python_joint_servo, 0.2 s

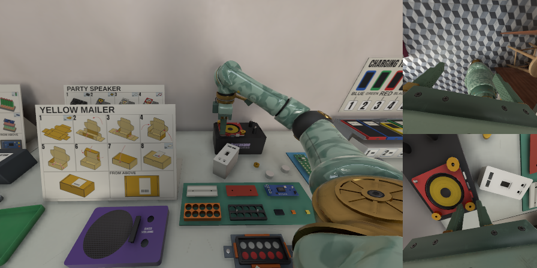R joints 76 70 -41 92 138 -145 -146, 498 -480 940, 1 0 -100, -64 76 -1, 28. L joints 64 137 -55 135 139 -87 64, 239 479 958, 1 0 -100, 57 -82 1, 110. Torso joints 210. Base. Head -44 34. Camera 188 -61 1261, 60 -58 -56, -69 -72 0
right.servo_j([1.322, 1.217, -0.722, 1.607, 2.408, -2.529, -2.550])
right.gripper.move(0.028)
left.servo_j([1.122, 2.390, -0.966, 2.364, 2.431, -1.522, 1.116])
left.gripper.move(0.110)
torso.move(0.210)
base.move(0.000, 0.000, 0.000)
head.move(-0.766, 0.593)

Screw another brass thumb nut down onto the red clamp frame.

right.servo_j([1.334, 1.226, -0.744, 1.612, 2.402, -2.508, -2.467])
right.gripper.move(0.016)
